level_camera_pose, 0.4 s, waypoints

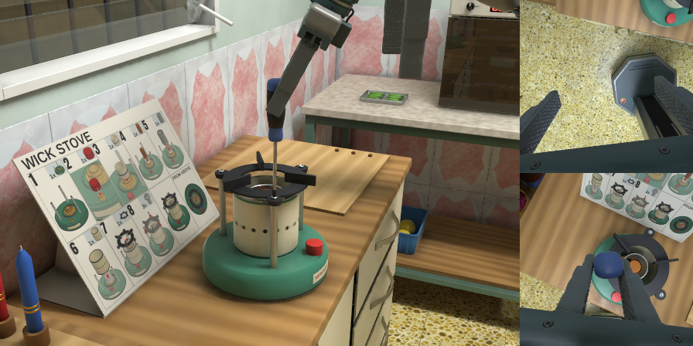R 27 250 898, -44 90 6, 12 -1 99, 33. L 170 137 710, 0 100 0, 6 0 100, 128. Base. Camera 1455, 0 38 92, 100 0 0
R507563475456590506512499599033 L542534427500600500506500600128 B500500500

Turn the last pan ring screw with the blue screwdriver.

R507563474460590519542500591026
